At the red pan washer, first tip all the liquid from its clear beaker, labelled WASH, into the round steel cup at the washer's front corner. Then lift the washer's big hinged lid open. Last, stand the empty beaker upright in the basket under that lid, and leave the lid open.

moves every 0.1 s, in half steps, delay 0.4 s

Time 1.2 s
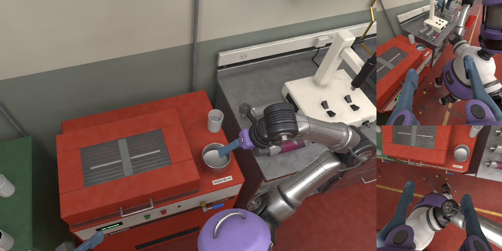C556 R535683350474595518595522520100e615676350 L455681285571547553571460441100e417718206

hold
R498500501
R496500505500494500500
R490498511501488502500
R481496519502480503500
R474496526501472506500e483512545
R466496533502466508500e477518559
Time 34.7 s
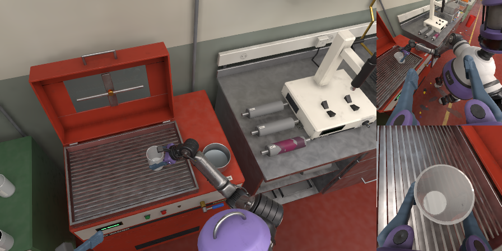C556 R460805408424564512515500599081e556806355 L455681285571547553571460441100e417718206

R530472496
R550454493
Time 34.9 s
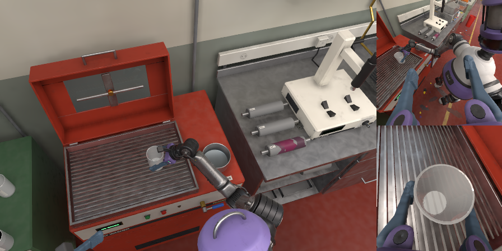C556 R460805408424564511515500599100e556806356 L455681285571547553571460441100e417718206

R565442491e530496507
R566432490
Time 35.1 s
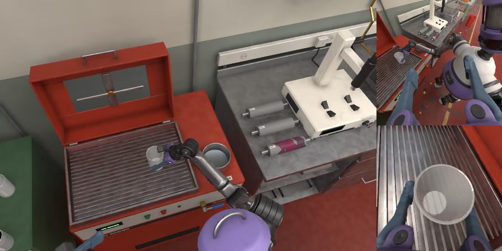C556 R461804408424564511515500599100e557806356 L455681285571547553571460441100e417718206

R565426491
R561424493499500498500
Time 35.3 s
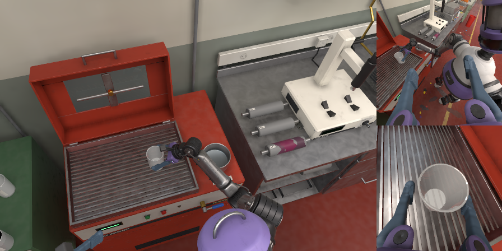C556 R466799407424564512515500599100e560806356 L455681285571547553571460441100e417718206

R559422492e509482530
R550426493
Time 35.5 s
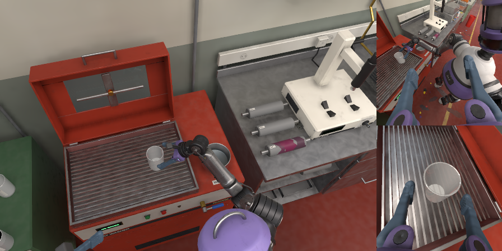C556 R472794406424564512515500599100e562805357 L455681285571547553571460441100e417718206

R539438495
R526458496e517480527
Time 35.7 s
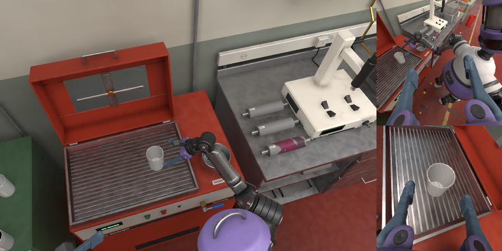C556 R479786406424564512515500599100e565804359 L455681285571547553571460441100e417718206

R512482497e517488516
hold
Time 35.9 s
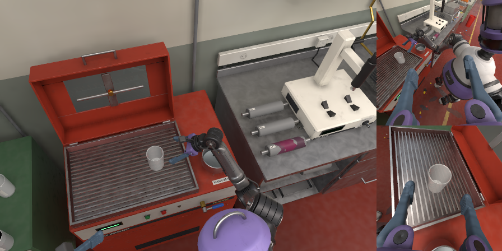C556 R486776404424564512515500599100e567801364 L455681285571547553571460441100e417718206

R498500501
hold
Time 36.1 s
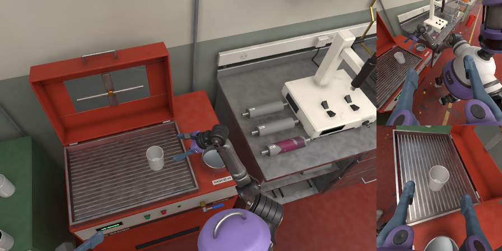C556 R489771404424564512515500599100e567800365 L455681285571547553571460441100e417718206

hold
hold
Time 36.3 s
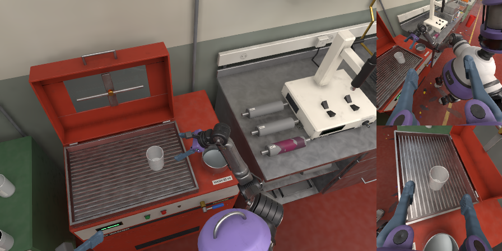C556 R490770404424564511515500599100e569799367 L455681285571547553571460441100e417718206

hold
hold
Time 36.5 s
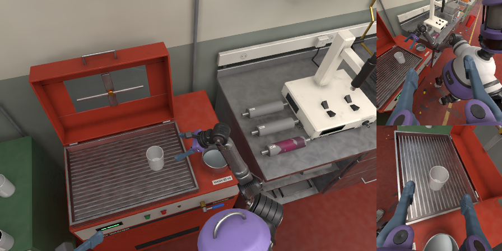C556 R489770404424564511515500599100e569798367 L455681285571547553571460441100e417718206

hold
hold
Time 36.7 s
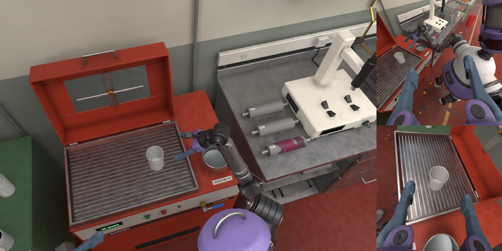C556 R489770404424564511515500599100e569798367 L455681285571547553571460441100e417718206

hold
hold
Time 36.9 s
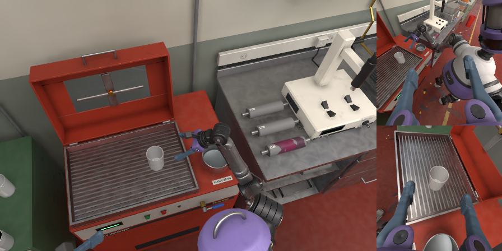C556 R489770404424564511515500599100e569798367 L455681285571547553571460441100e417718206

hold
hold
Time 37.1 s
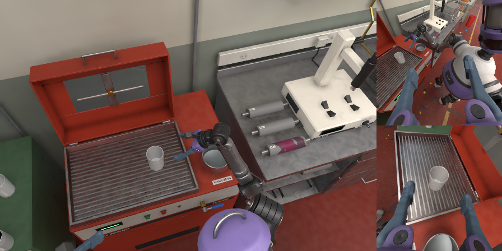C556 R489770404424564511515500599100e569798367 L455681285571547553571460441100e417718206

hold
hold
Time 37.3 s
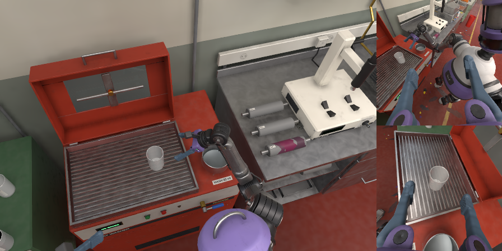C556 R489770404424564511515500599100e569799367 L455681285571547553571460441100e417718206

hold
hold
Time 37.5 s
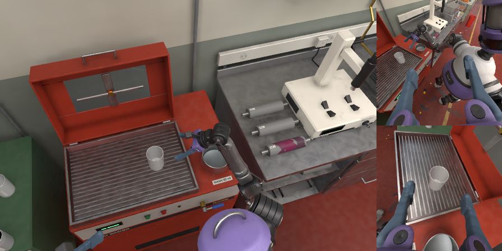C556 R489770404424564511515500599100e569799367 L455681285571547553571460441100e417718206

hold
hold
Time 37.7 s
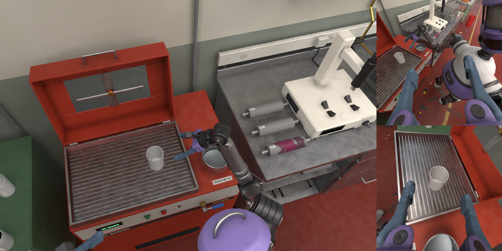C556 R489770404424564511515500599100e569799367 L455681285571547553571460441100e417718206

done
